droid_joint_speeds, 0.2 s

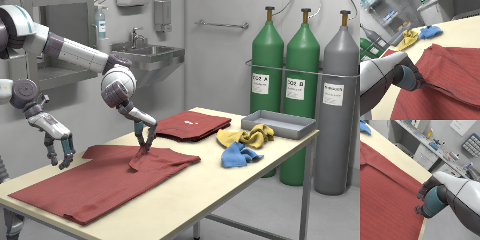R joints 111 50 -101 112 47 -60 69, 738 -156 135, 1 0 -100, 99 12 1, 23, tips 21 37 153, 30 80 154, 6 80 154. L joints 80 48 -69 104 33 -104 108, 726 301 54, -1 0 -100, -50 -86 0, 0, tips 17 -51 154, 29 -63 155, 6 -61 154. Torso joints 470. Base. Camera 1993 -1206 764, -56 77 -29, 81 59 0

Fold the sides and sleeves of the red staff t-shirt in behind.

[-0.01, 0.00, 0.00, -0.01, 0.00, 0.01, 0.00, 0.81, 0.000, 0.000, 0.000, 0.000, 0.000, 0.000, 0.000, 0.000, 0.000, 0.01, 0.04, -0.10, 0.01, -0.01, 0.15, -0.04, 1.00, 0.000, 0.000, 0.000, 0.000, 0.000, 0.000, 0.000, 0.000, 0.000, 0.003, 0.000, 0.000, 0.00]
